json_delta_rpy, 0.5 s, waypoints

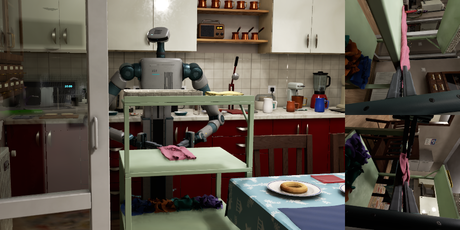R 411 -67 806, 69 72 -8, 12 0 99, 4. L 409 56 806, 72 -69 -8, 11 0 99, 4. Base. Camera 2793 -467 1301, -97 20 -12, 20 98 1

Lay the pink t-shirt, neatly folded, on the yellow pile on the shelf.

{"right": {"position": {"x": -11.3, "y": 0.4, "z": 13.5}, "rotation": {"roll": 0.3, "pitch": 14.9, "yaw": -0.2}, "grip": 0.00}, "left": {"position": {"x": -10.7, "y": 0.4, "z": 14.1}, "rotation": {"roll": 0.1, "pitch": 15.0, "yaw": 0.1}, "grip": 0.00}}
